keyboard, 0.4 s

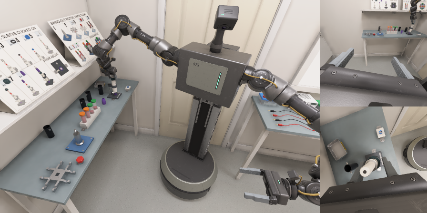R -359 647 1202, 11 91 41, 97 0 -26, 50. L 351 597 320, -95 20 26, 30 21 93, 110. Base. Camera 828, 3 61 79, 100 -4 0

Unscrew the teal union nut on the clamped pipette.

R> d1 x49
